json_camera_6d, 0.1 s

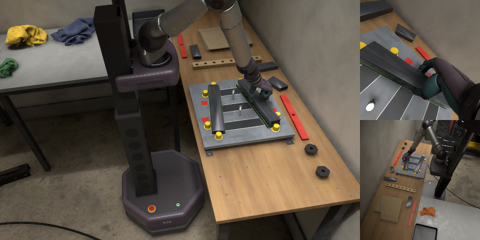R 361 -99 1349, -4 74 67, 96 -17 24, 44, tips 15 17 125, 24 76 125, 7 77 126, -10 43 56, -22 42 51. Base. Camera 1804, -6 -72 -70
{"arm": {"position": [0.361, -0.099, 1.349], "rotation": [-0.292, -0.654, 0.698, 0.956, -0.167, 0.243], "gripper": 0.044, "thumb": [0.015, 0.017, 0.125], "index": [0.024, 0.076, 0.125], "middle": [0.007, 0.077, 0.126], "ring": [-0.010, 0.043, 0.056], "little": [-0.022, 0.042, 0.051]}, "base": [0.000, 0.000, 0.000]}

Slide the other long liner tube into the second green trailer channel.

{"arm": {"position": [0.360, -0.101, 1.347], "rotation": [-0.292, -0.658, 0.694, 0.956, -0.207, 0.206], "gripper": 0.029, "thumb": [0.018, 0.061, 0.108], "index": [0.021, 0.052, 0.119], "middle": [0.006, 0.052, 0.117], "ring": [-0.010, 0.043, 0.055], "little": [-0.021, 0.041, 0.052]}, "base": [0.000, 0.000, 0.000]}
